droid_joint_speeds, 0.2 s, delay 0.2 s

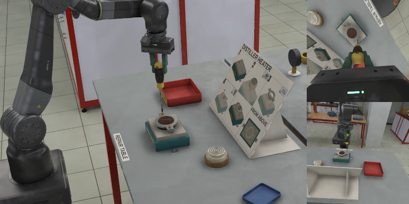R joints -21 30 71 1 79 -32, 566 132 259, 1 1 -100, -80 60 0, 31. Torso joints 421. Base. Camera 162 -1527 1007, 19 87 -46, 96 -25 -7

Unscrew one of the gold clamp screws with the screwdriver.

[0.00, 0.00, 0.00, -0.04, 0.00, 2.16, 1.00, 0.000, 0.000, 0.000, 0.00]
